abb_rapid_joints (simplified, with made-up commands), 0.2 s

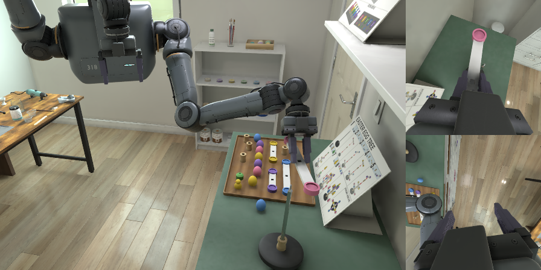R joints 149 3 -108 112 -50 49 -153, 316 55 522, 0 0 -100, 0 -100 0, 94. L joints 44 -1 58 94 -3 -102 -64, 568 543 327, 63 -13 -76, -20 -98 0, 28. Torso joints 688. Base. Camera 1252 144 816, -87 14 -48, 17 99 -1
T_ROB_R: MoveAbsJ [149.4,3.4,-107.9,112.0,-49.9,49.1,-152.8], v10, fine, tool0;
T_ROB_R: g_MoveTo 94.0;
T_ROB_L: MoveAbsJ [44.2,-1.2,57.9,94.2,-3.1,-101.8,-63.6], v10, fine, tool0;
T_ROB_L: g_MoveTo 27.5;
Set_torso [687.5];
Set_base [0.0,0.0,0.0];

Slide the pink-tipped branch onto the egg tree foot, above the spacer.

T_ROB_L: MoveAbsJ [47.4,-0.5,59.3,89.1,-5.6,-104.2,-68.5], v150, fine, tool0;
T_ROB_L: g_MoveTo 13.4;
Set_base [0.1,0.0,0.0];
